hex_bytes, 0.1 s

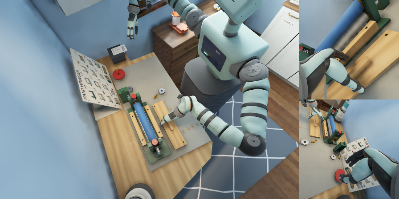R -123 561 716, 0 100 0, -42 0 -91, 35, tips 13 15 104, 18 63 106, 3 63 105. L 65 814 267, 0 100 0, 91 0 41, 81, tips 12 10 103, 18 -88 104, 4 -89 106. Base. Camera 875, -5 89 45, 100 6 0

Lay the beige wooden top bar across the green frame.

800800800800800800901800800800800800800800800800800800800800800800000800800800800800800800800800800800800
